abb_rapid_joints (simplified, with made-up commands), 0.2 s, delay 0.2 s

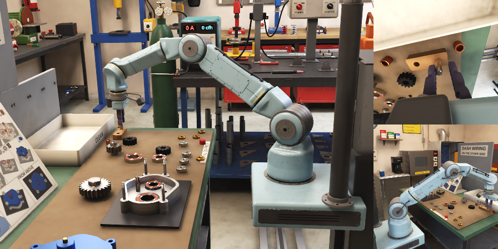R joints 23 51 10 63 -31 79 -36, 679 -205 62, 0 -1 -100, 1 -100 1, 24. Torso joints 468. Base. Camera 208 1418 563, 13 -95 -30, -99 -12 -3
MoveAbsJ [23.3,50.9,10.5,62.8,-31.4,78.8,-35.8], v10, fine, tool0;
g_MoveTo 23.6;
Set_torso [467.9];
Set_base [0.0,0.0,0.0];

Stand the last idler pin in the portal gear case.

g_MoveTo 0.0;
Set_base [0.0,0.2,0.0];
